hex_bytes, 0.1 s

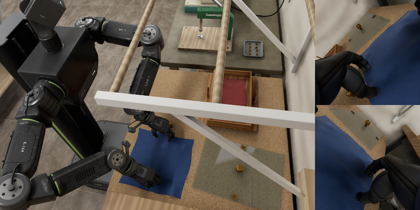R -141 905 329, 1 100 0, 96 -1 -29, 45, tips 12 10 104, 20 68 105, 5 68 105, -8 34 55, -18 33 50. L -88 905 510, 1 100 0, -96 1 30, 45, tips 13 -10 104, 20 -68 106, 6 -68 105, -8 -34 55, -18 -34 49. Base. Camera 937, -10 79 60, 99 12 0

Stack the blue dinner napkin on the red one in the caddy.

7F38048418008008006F980080080080080080080080080080080080080080080080A7F6847800800800715800800800800800800800800800800800800800800800800800800
